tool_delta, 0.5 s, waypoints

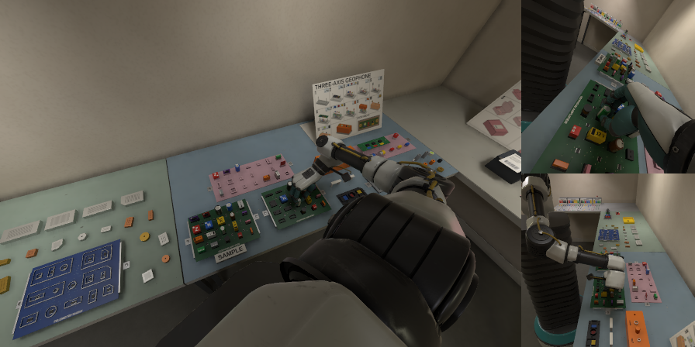R 151 692 413, -12 96 -23, -92 -20 -34, 6, tips 17 38 122, 26 63 126, 6 55 125, -10 43 56, -22 42 51. Base. Head -41 52. Camera 737, 0 79 62, 100 0 0

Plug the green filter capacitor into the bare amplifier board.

R502497507500494500494t500521491i496482494m499488493r500500500l500500500 B500500500
